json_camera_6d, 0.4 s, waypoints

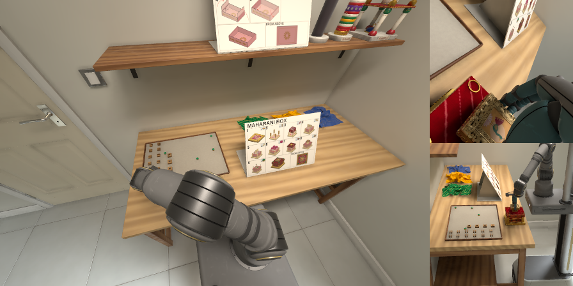R -129 214 623, 0 67 74, 97 -17 16, 54, tips 13 8 105, 17 75 107, 3 73 105. Base. Camera 715, 0 -67 -75
{"arm": {"position": [-0.129, 0.214, 0.623], "rotation": [-0.232, -0.724, 0.649, 0.973, -0.170, 0.158], "gripper": 0.054, "thumb": [0.013, 0.008, 0.105], "index": [0.017, 0.075, 0.107], "middle": [0.003, 0.073, 0.105]}, "base": [0.000, 0.000, 0.000]}

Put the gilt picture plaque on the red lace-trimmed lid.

{"arm": {"position": [-0.131, 0.217, 0.626], "rotation": [-0.270, -0.744, 0.611, 0.962, -0.180, 0.206], "gripper": 0.040, "thumb": [0.013, 0.019, 0.104], "index": [0.017, 0.074, 0.107], "middle": [0.004, 0.062, 0.104]}, "base": [0.000, 0.000, 0.000]}
